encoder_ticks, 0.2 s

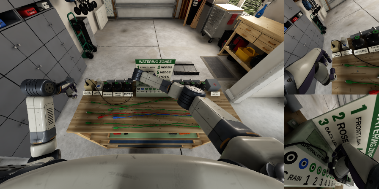R joints 62 3 -77 59 13 -93 52, 664 -87 958, -8 -55 -83, 99 -16 0, 10, tips 18 29 107, 18 65 108, 6 43 74, -10 40 66, -21 39 59. L joints 7 30 19 121 27 -97 21, 481 409 1049, 4 -10 -99, -93 -37 0, 10, tips 17 -29 107, 17 -65 108, 6 -43 74, -10 -40 66, -22 -39 60. Torso joints 820. Base. Head 0 53. Camera 124 0 1523, 60 0 -80, 0 -100 0
2757,2082,1172,2716,2194,987,2642,10,18,29,107,18,65,108,6,43,74,-10,40,66,-21,39,59,2132,2387,2261,3427,2354,949,2288,10,17,-29,107,17,-65,108,6,-43,74,-10,-40,66,-22,-39,60,820,0,0,2048,2047,2651

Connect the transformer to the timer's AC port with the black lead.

2751,2071,1170,2697,2189,1000,2646,10,18,29,106,17,65,107,6,43,74,-10,40,66,-21,39,60,2132,2387,2261,3427,2354,949,2288,11,18,-29,107,17,-65,107,6,-43,74,-10,-40,66,-21,-39,59,820,0,0,2048,2048,2651
